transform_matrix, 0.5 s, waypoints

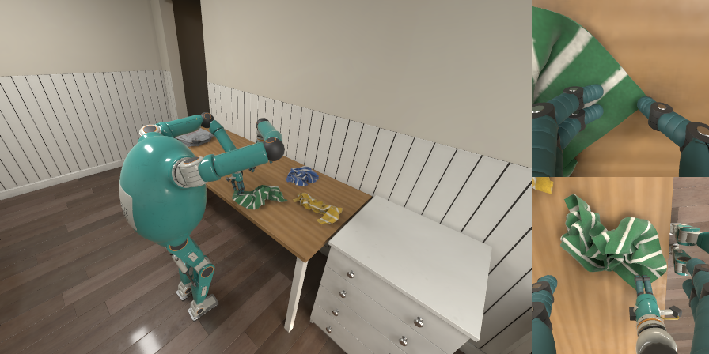R 450 -170 1062, 0 0 -100, -100 1 0, 126, tips 0 -75 146, 12 74 147, -12 74 146. L 396 -7 817, 0 -1 -100, 5 100 -1, 34, tips 0 26 145, 12 -25 146, -12 -25 146. Base. Camera -320 -978 1666, 60 60 -52, 73 -69 5
right matrix: -0.009 -1.000 0.005 0.450 -1.000 0.009 -0.002 -0.170 0.002 -0.005 -1.000 1.062; gripper: 0.126; thumb: 0.000 -0.075 0.146; index: 0.012 0.074 0.147; middle: -0.012 0.074 0.146
left matrix: -0.999 0.048 0.001 0.396 0.048 0.999 -0.008 -0.007 -0.002 -0.008 -1.000 0.817; gripper: 0.034; thumb: 0.000 0.026 0.145; index: 0.012 -0.025 0.146; middle: -0.012 -0.025 0.146
base: 0.000 0.000 0.000

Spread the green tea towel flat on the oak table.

right matrix: -0.009 -1.000 0.006 0.451 -1.000 0.009 -0.002 -0.170 0.002 -0.006 -1.000 1.062; middle: -0.012 0.073 0.147
left matrix: -0.999 0.049 0.000 0.397 0.049 0.999 -0.012 -0.007 -0.001 -0.012 -1.000 0.815; gripper: 0.000; thumb: 0.000 0.006 0.139; index: 0.012 -0.009 0.142; middle: -0.012 -0.009 0.142
